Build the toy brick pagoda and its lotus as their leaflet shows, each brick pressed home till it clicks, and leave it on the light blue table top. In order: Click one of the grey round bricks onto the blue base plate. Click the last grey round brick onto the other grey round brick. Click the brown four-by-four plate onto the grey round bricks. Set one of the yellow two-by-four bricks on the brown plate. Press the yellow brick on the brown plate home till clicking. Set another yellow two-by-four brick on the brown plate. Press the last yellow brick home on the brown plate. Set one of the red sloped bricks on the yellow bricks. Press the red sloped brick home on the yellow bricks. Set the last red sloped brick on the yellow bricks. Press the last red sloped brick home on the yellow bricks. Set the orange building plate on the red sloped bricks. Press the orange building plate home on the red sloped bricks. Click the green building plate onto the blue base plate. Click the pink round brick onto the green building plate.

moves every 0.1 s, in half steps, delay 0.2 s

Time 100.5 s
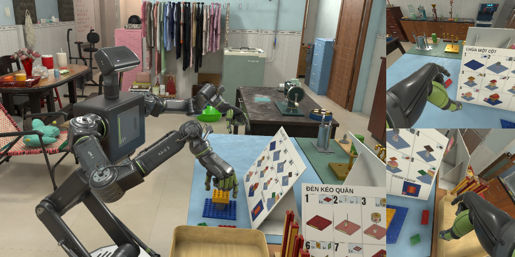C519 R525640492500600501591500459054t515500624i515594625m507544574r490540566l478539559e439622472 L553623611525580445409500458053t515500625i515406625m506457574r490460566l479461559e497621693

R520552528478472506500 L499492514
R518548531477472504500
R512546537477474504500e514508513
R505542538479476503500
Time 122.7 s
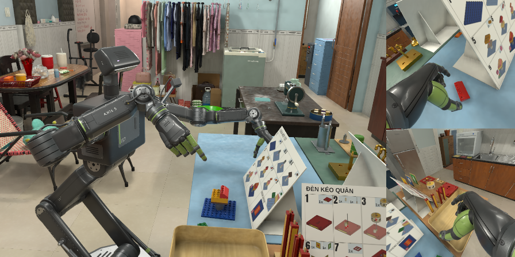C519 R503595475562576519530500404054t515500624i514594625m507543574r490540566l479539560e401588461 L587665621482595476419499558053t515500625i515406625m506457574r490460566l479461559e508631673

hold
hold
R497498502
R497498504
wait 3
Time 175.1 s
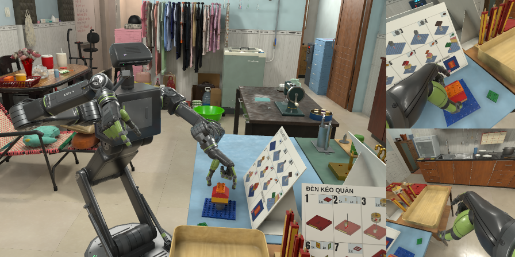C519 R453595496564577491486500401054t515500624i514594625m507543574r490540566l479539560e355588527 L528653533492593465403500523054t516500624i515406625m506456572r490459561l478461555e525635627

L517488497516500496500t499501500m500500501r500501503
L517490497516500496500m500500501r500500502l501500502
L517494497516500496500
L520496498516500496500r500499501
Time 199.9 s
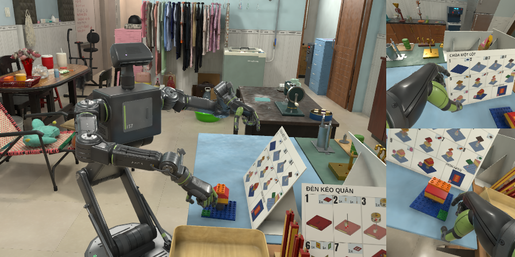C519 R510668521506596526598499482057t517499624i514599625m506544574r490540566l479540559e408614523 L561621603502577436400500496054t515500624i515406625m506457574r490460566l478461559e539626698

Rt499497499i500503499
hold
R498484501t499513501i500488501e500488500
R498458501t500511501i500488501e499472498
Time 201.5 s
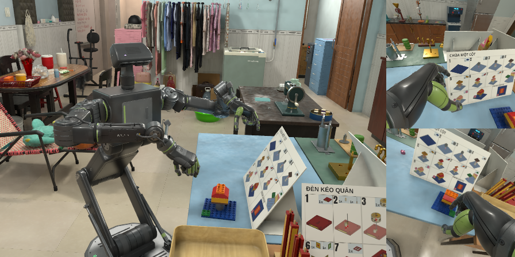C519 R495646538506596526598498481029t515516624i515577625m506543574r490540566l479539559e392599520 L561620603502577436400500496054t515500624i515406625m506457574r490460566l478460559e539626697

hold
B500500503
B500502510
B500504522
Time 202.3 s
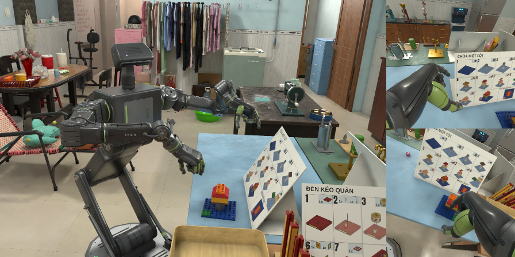C519 R504646545504596526599499489032t515514624i515580625m506543574r490540566l479539559e406599520 L564620615507577437401500489054t515500624i515406625m506457574r490460566l478460559e535626710

B500512569
B500513574
B499514577
B499514579
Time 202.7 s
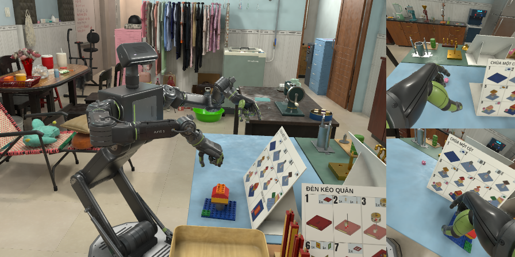C519 R525646567499596527600499508032t515514624i515580625m506543574r490540566l479539559e434599523 L571621647519577439405500470054t515500624i515406625m506457574r490460566l478460559e523626736

B499514579
B500513576
B500513573
B500512567
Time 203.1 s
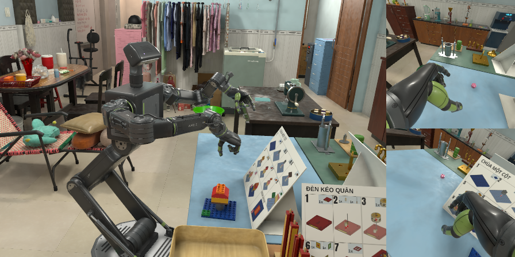C519 R544646598493596526595499531032t515514624i515580625m506543574r490540566l479539559e466599534 L569621687533577445414500448054t515500624i515406625m506457574r490460566l478461559e502626762

B499511561
B499509552
B500508542
B500506532
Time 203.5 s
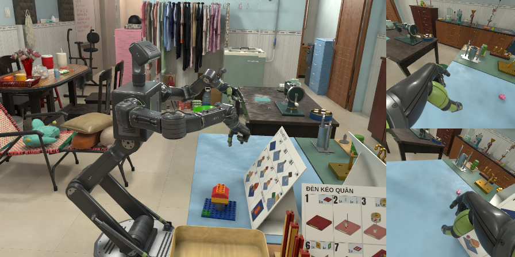C519 R553646627488596524587499549032t515514624i515580625m506543574r490540566l479539559e488599548 L562621719543577452426500433054t515500624i515406625m506457574r490460566l478460559e482626779

B500503521
B500501509
hold
hold
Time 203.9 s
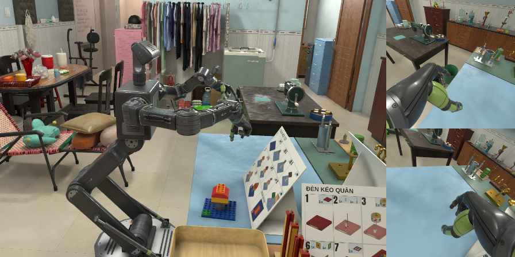C519 R556646640486596522582499557032t515514624i515580625m506543574r490540566l479539559e496599554 L556621733547577456432500427054t515500624i515406625m506457574r490460566l478461559e474626784

hold
hold
hold
hold
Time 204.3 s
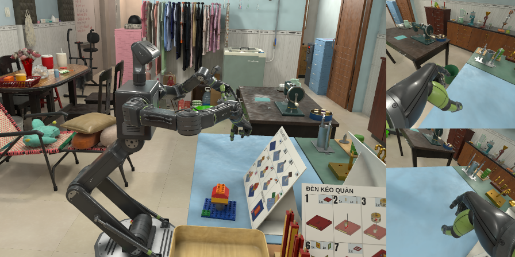C519 R556646640486596523583499556032t515514624i515580625m506543574r490540566l479539559e496599554 L556620732547577456432500427054t515500624i515406625m506457574r490460566l478461559e474626784

hold
R511512496504514503500
R527524494507528505500
R535530492509534504500
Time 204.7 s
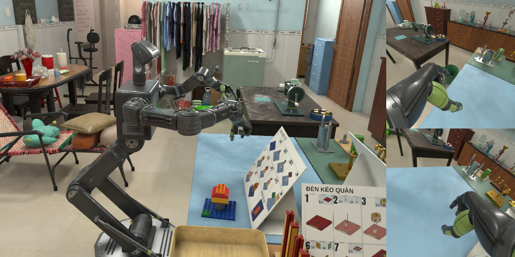C519 R557647640486596524585499553032t515514624i515580625m506543574r490540566l479539559e496600554 L556620732547577456432500427054t515500624i515406625m506457574r490460566l478460559e474626784

R537526493511536503500
R537524493511536503500
R537520493511534503500
R538518490511534503500e509504511
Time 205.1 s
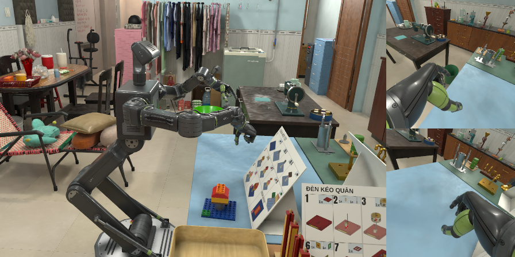C519 R565653639491593534596499529032t515514624i515580625m506543574r490540566l479539559e497603556 L556621732547577456432500427054t515500624i515406625m506457574r490460566l478461559e474626784

R540516489510536501500e510502513
R541512491509536500500e512510516 Le503504496
R540512494510534501500e515518519
R543512490512536500500e515516519
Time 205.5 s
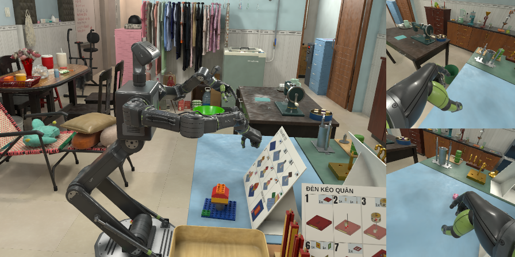C519 R574657637499591542600499504032t515514624i515580625m506543574r490540566l479539559e499604559 L556620732547577456432500427054t515500624i515406625m506457574r490460566l478460559e475626783

R541514491511536499500
R541508491510536497500
R541508491510534497500
R541510491510534497500
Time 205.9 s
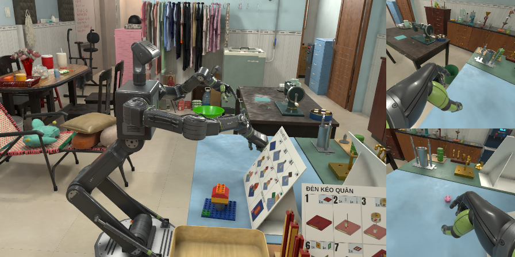C519 R584659636511587548597500477032t515514624i515580625m506543574r490540566l479539559e502608563 L556621732547577456432500427054t515500624i515406625m506457574r490460566l478460559e475626783

R540510494511536496500
R540510494510536494500
R539512492509534495500e518516536
R539512492509534495500e516512537
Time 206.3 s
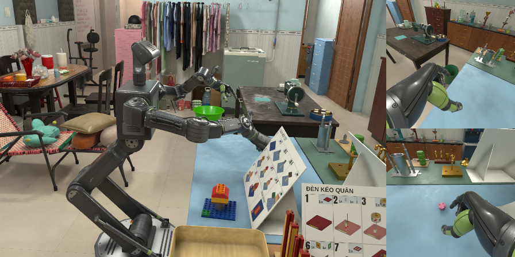C519 R594662635526583550588500453032t515514624i515580625m506543574r490540566l479539559e505613568 L556621732547577456432500427054t515500624i515406625m506457574r490460566l478461559e475626783

R539512492508534493500
R534518495508530493500
R527520494506524494500
R513512495503514496500
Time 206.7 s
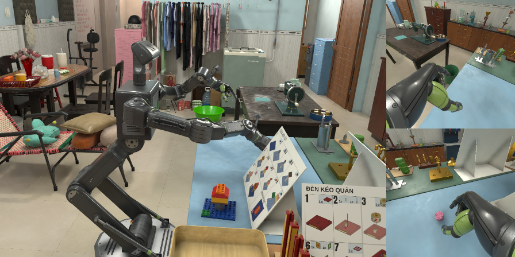C519 R603665634541579547575501434032t515514624i515580625m506543574r490540566l479539559e509616577 L556621732547577456432500427054t515500624i515406625m506457574r490460566l478461559e475627783

R503502498
hold
hold
hold
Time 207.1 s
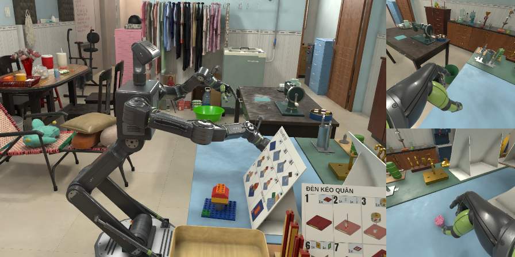C519 R606667633545577545570500429032t515514624i515580625m506543574r490540566l479539559e509618579 L556620732547577456432500427054t515500624i515406625m506457574r490460566l478461559e475627783

hold
R512512514
R525528527501500502500
R527540531
R520542523
R509540511500500500500
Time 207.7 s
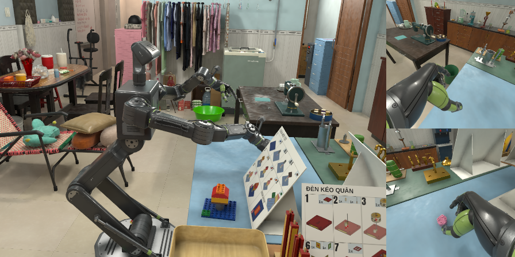C519 R609671637544578545571501429032t515514624i515580625m506543574r490540566l479539559e511622588 L556621732547577456432500427054t515500624i515406625m506457574r490460566l478460559e475627783

R503532501
R499518498
hold
Rm500501500
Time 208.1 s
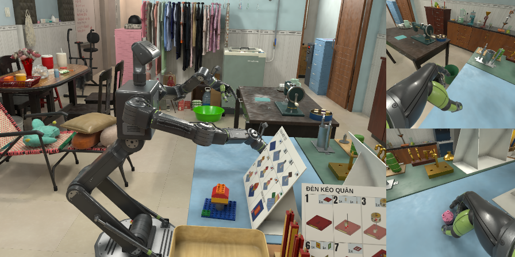C519 R612679640544578545571501429032t516514624i516579625m506543574r490540566l479539559e511626593 L556620732547577456432500427054t515500624i515406625m506457574r490460566l478460559e475627783

Ri499500500
Rt499505500i499495500
R497498499
R497492499
Rt500504500i500495500
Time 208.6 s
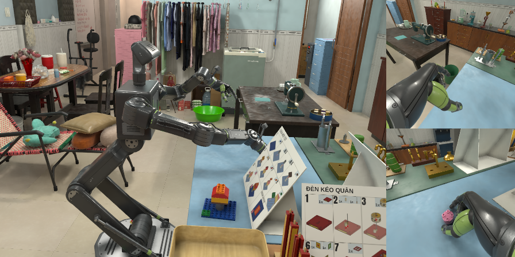C519 R612679640544578545571501429029t515517624i515578626m506544574r490540566l479539559e511626593 L556621732547577456432500427054t515500624i515406625m506457574r490460566l478461559e475627783

Rt500504500i500495500
R496494497t500504500i500495500
Rt500504500i500495500
Rt500504500i500494500
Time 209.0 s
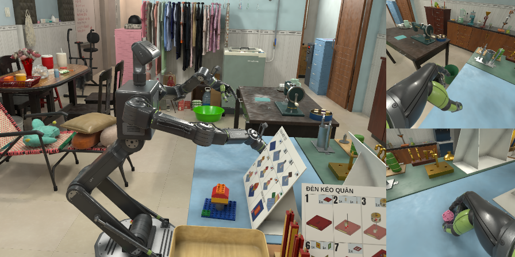C519 R612678640544578545571501429021t515522624i515572626m506544574r490540566l479539559e511625592 L556621732547577456432500427054t515500624i515406625m506457574r490460566l478461559e475627783

Rt500504500i500494500
Rt500504500i500494500
Rt501511497i502489497m500500499r500500499l500501499
Rt502523493i504478492m500500497r500500497l501501498
Rt503533487i505469486l501500497
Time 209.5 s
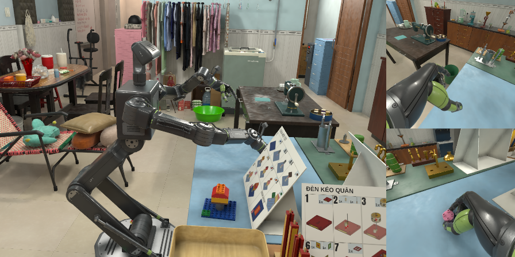C519 R612678640544578545571501429016t515524625i515567626m506544574r490540566l479539559e511625592 L556621732547577456432500427054t515500624i515406625m506457574r490460566l478461559e475627783

Rt503532488m500500497r500500497l501500497
Rt503532488i503469487m500500497r500500497
Ri502469486m500500497r500500497l500500498
R499492498t506531488m500500497r500500497l500500498
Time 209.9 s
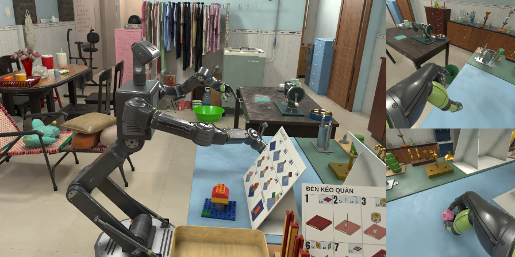C519 R612678640544578545571501429014t514527624i519566626m506544570r490540562l479539556e511625592 L556621732547577456432500427054t515500624i515406625m506457574r490460566l478460559e475627783

R496468497e502478492
R491436496500502500500t507532488m500500497r500501497l500501498e506460483
R480414493500504500500
R467404491500508500500
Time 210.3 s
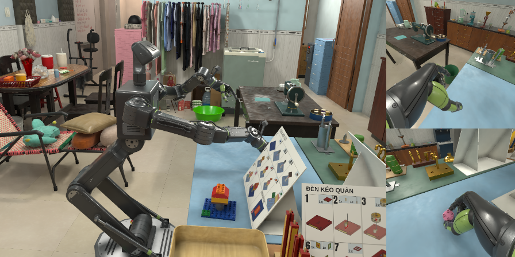C519 R611672639544578545570501429014t515526624i516566625m506544567r490540559l479540554e512621590 L556621732547577456432500427054t515500624i515406625m506457574r490460566l478461559e475626783

R456402488500508500500i504469487m500500497r500501498l500501498
R454402487500508500500e490448457
R450402484500508500500e491444464 Le500496500
R448402485501508502500m500501499r499501499l500501500e488446466
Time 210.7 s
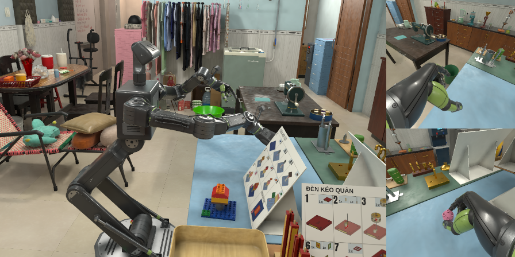C519 R603651637547578542566501425014t517526624i517566625m506544563r490541557l478541551e510611581 L556621732547577456432500427054t515500624i515406625m506457574r490460566l478461559e475626783

R447406484501508502500e489456472
R446406477500508500500e487456473
R441418464501510502500e478458462
R437432448501510502500e469462449
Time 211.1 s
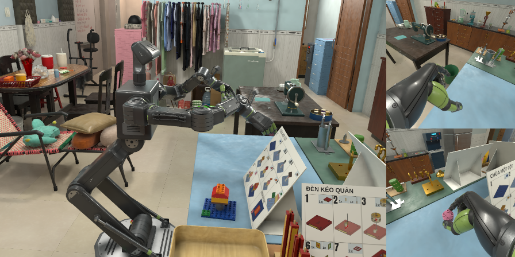C519 R593631634550578539561501421014t517526624i517566625m506545562r490542556l478542551e508600573 L556620732547577456432500427054t515500624i515406625m506457574r490460566l478460559e474626784

R436454431500508500500
R436476419500508500500
R438494411501508502500
R439504408501508502500
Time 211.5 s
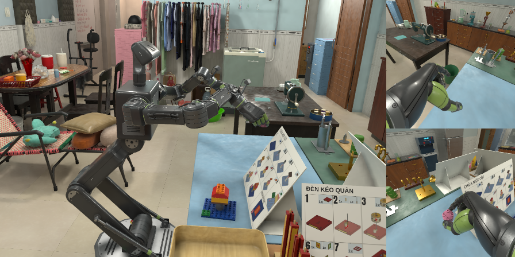C519 R579621620552578536556501417014t517526624i517566625m506545562r490542556l478542551e499595560 L556620732547577456432500427054t515500624i515406625m506457574r490460566l478461559e475626783

R442508409501510502500e435504429
R442508409498510501500
R442506409498508501500
R442508409501508502500
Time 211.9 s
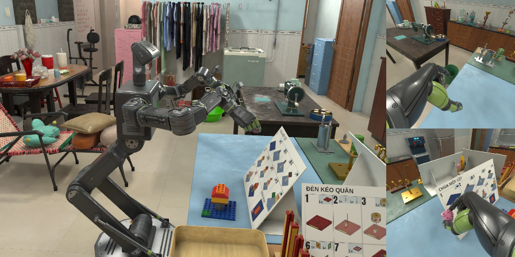C519 R567622601554578532550501413014t517526624i517566625m506545562r490542556l478542551e486597545 L556620732547577456432500427054t515500624i515406625m506457574r490460566l478460559e475626783

R442508409501510502500
R442508409500510500500
R441508411500508500500
R441508411500508500500
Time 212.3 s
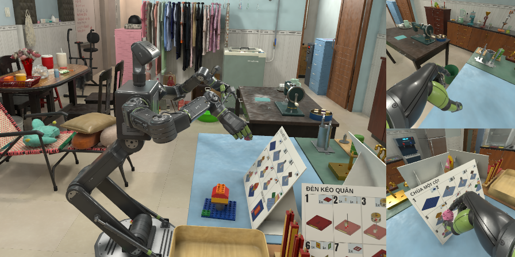C519 R555624581556578529544502410014t517526624i517566625m506545562r490542556l478542551e468601533 L556620732547577456432500427054t515500624i515406625m506457574r490460566l478461559e475626783

R442514413498508501500
R441522416499508503500
R440530417501510502500
R440538421500510500500
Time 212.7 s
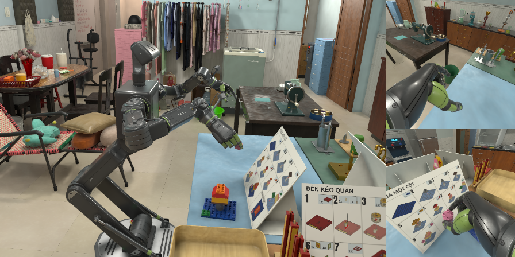C519 R543628562557578525539502408014t517526624i517566625m506545562r490542556l478542551e446604526 L556620732547577456432500427054t515500624i515406625m506457574r490460566l478461559e475626783

R439548429500508500500
R440554433500508500500
R442556434500510500500e411510513 Le500498500
R443558436498510501500
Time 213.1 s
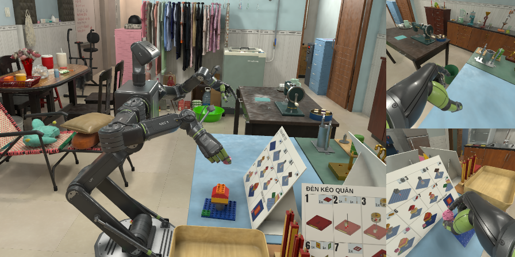C519 R530638546559578522532502405014t517526624i517566625m506545562r490542556l478542551e424606526 L556620732547577456432500427054t515500624i515406625m506457574r490460566l478461559e475626783

R444560437
R443562436500504500500
R444560437
R453560444
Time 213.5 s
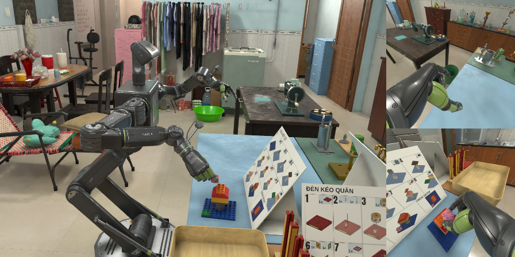C519 R518651531560578519528502404014t517526624i517566625m506545562r490542556l478542551e408607531 L556620732547577456432500427054t515500624i515406625m506457574r490460566l478460559e475626783

R479556466e483506507 Le500498500
R501552486e510512497
R513542502e523512492
R513534507
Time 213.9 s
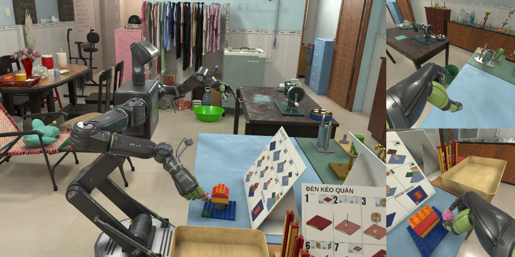C519 R512664523560578519527502404014t517526624i517566625m506545562r490542556l478542551e403608532 L556620732547577456432500427054t515500624i515406625m506457574r490460566l478461559e475626784

R508520507
hold
hold
hold
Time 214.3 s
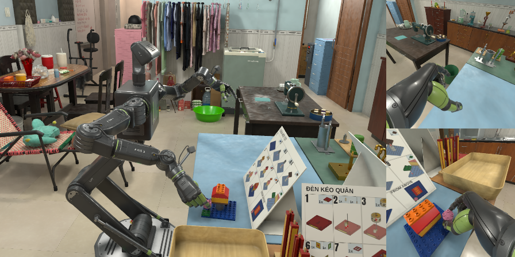C519 R514669524560578518527502404014t517526624i517566625m506545562r490542556l478542551e406609531 L556620732547577456432500427054t515500624i515406625m506457574r490460566l478461559e475626784

R500498500
hold
R501500502
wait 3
R499508498500494500500
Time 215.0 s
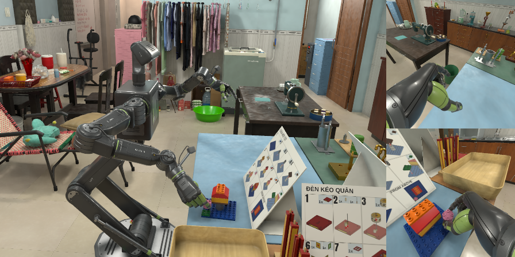C519 R514669524560578518527502404014t517526624i517566625m506545562r490542556l478542551e406609531 L556620732547577456432500427054t515500624i515406625m506457574r490460566l478460559e475626784

R496516497501488502500
R496520497499488503500
R497516499
R498510501500498500500
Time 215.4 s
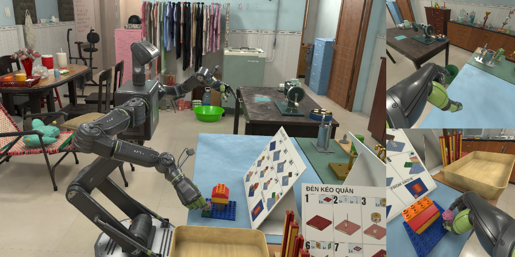C519 R513672524558578522533502406014t517526624i517566625m506545562r490542556l478542551e406608531 L556620732547577456432500427054t515500624i515406625m506457574r490460566l478461559e475626784

hold
hold
hold
R500498500500498500500
hold
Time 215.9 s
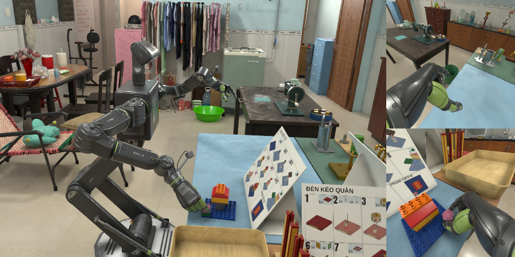C519 R513674524558578523534502406014t517526624i517566625m506545562r490542556l478542551e406608531 L556620732547577456432500427054t515500624i515406625m506457574r490460566l478460559e475626784

R500502500
R501506502
R501506502
R500504500
